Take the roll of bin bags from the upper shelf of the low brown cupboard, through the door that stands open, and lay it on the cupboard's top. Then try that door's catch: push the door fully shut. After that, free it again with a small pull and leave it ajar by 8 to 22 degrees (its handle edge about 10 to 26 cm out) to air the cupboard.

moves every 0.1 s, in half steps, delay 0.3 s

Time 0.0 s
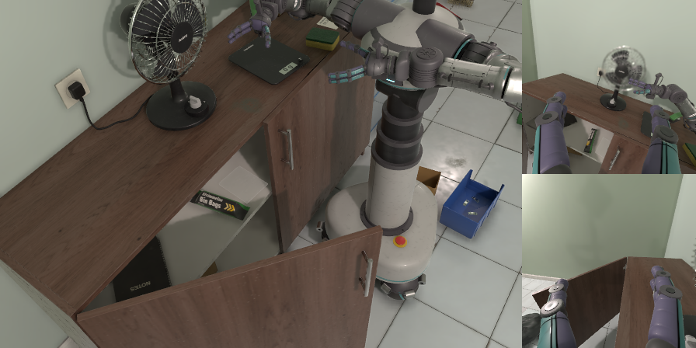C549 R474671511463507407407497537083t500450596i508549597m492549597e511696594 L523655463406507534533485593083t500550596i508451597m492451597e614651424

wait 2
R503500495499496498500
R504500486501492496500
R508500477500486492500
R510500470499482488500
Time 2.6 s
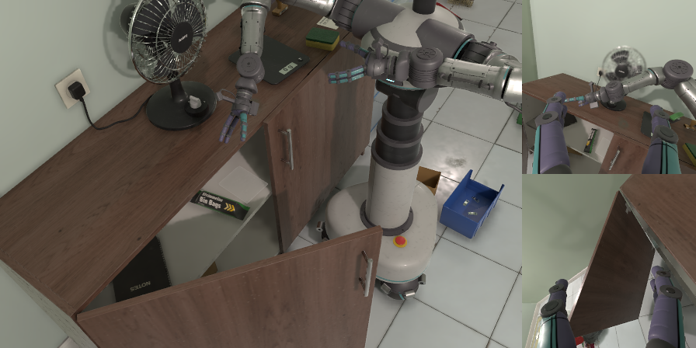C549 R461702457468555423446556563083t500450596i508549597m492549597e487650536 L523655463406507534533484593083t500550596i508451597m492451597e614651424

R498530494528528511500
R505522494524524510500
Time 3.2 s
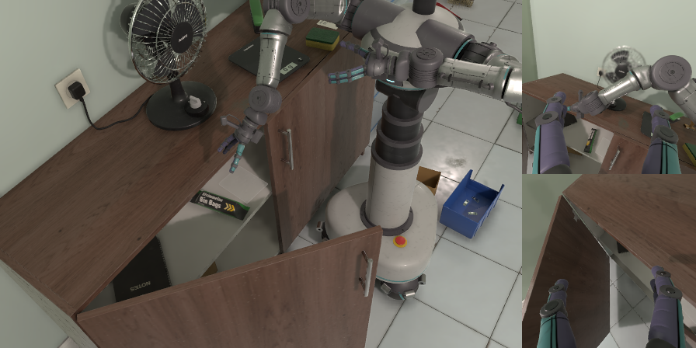C549 R457715454439570462470523592083t500450596i508549597m492549597e499650510 L523655463406507534533484593083t500550596i508451597m492451597e614651424

R512504497507508504500e522506481
R510502497505506503500e515504487
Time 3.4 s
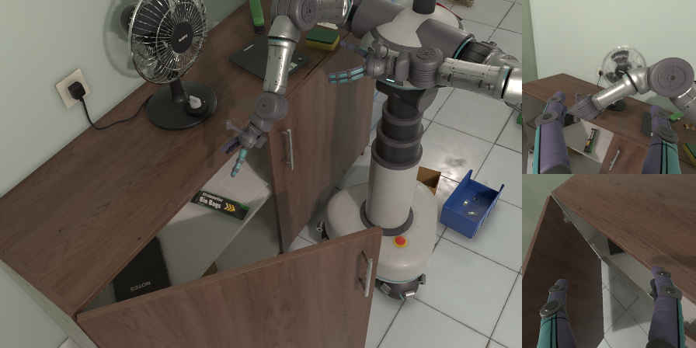C549 R458716454434570472476515596083t500450596i508549597m492549597e504651505 L523655463406507534533485593083t500550596i508451597m492451597e614651424

Re508502493
R502502501
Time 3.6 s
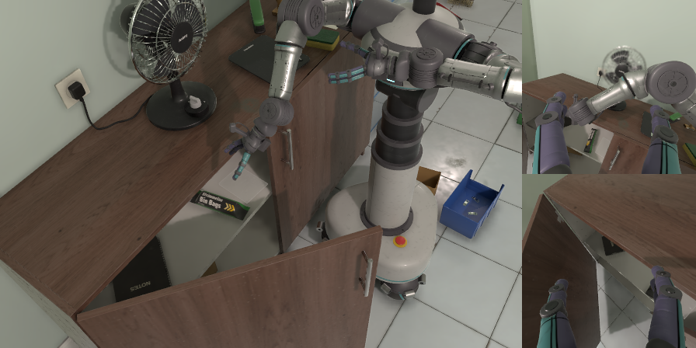C549 R460717453431570479480510597083t500450596i508549597m492549597e507652502 L523655463406507534533484593083t500550596i508451597m492451597e614651424

hold
hold
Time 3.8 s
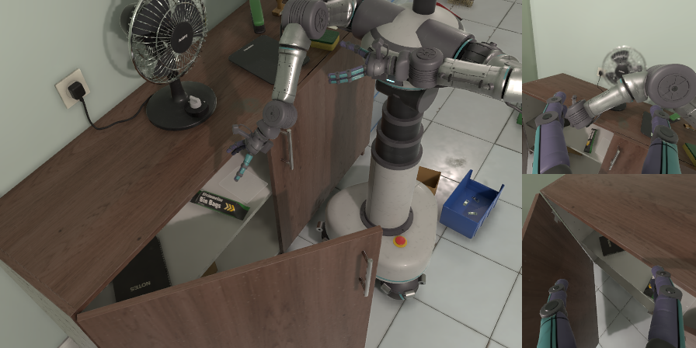C549 R461717453430569481482508598083t500450596i508549597m492549597e508652500 L523655463406507534533484593083t500550596i508451597m492451597e614651424

hold
R500502500 L500502500
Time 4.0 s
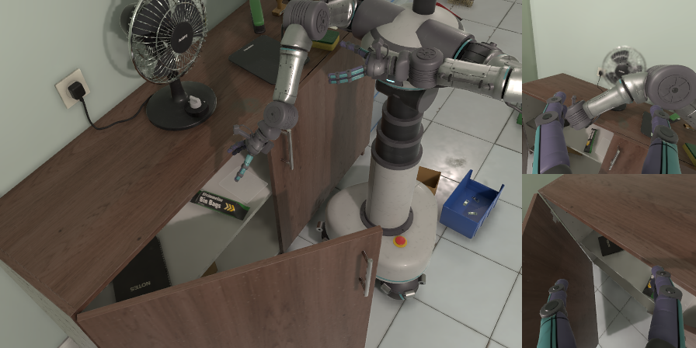C549 R461718453430569482483508598083t500450596i508549597m492549597e509652500 L523655463406507534533484593083t500550596i508451597m492451597e614651424

R500510500e500512500 L500510500e500512500
R500522500e500522500 L501522502e500522500
R500532500e500532500 L501532502e500532500
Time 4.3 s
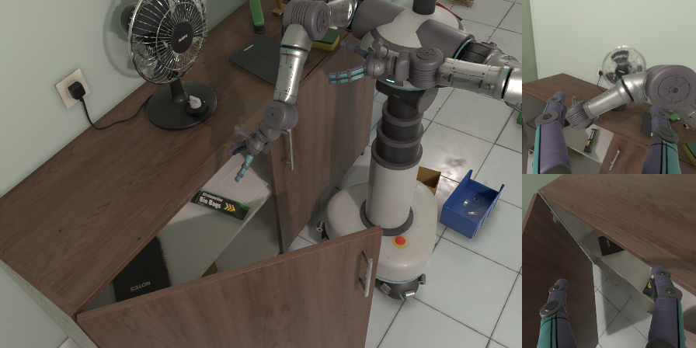C549 R461718453430569482482508598083t500450596i508549597m492549597e509652500 L523655463406507534533484593083t500550596i508451597m492451597e614651424

R500540500e500540500 L500540500e499540498
R500548500e499546498 L500548500e499548496
